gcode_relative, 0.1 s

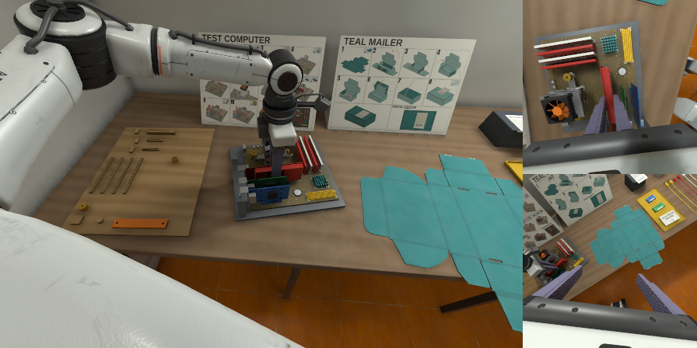R 369 -219 389, 42 3 -91, -34 -92 -19, 128. L 516 154 84, 0 0 -100, -85 -53 0, 17. Base. Camera 141 31 530, 59 26 -77, 40 -92 0

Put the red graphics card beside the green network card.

T2 G91 G1 X0.0 Y0.0 Z-1.0 A0.0 B0.0 C-0.3 S27.1
